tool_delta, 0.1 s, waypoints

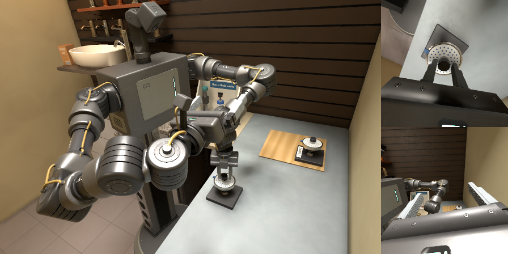R 47 217 482, 53 -17 83, 81 -19 -55, 110. L 90 682 726, 0 100 0, 98 0 -21, 35. Base. Camera 803, -4 50 86, 100 9 0

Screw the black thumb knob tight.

R499500499501498501500 L499500500500500473500 B500500500
